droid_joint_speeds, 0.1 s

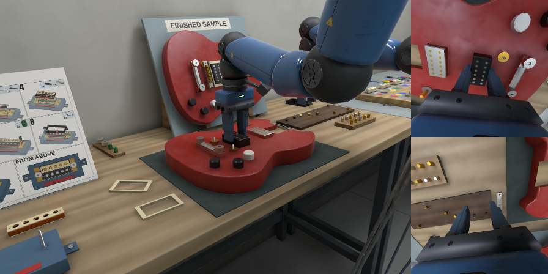R joints 13 6 102 0 -108 -3, 455 -303 100, 0 0 -100, 17 99 0, 45. L joints -23 12 88 0 -101 13, 480 50 71, 0 0 -100, 17 99 0, 37. Torso joints 805. Base. Camera 13 624 340, 67 -66 -35, -71 -70 -5

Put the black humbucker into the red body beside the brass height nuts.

[0.00, 0.00, 0.00, 0.00, 0.00, 0.00, 0.52, 0.00, 0.00, -0.15, 0.00, 0.15, 0.00, 0.67, 0.000, 0.000, 0.000, 0.00]
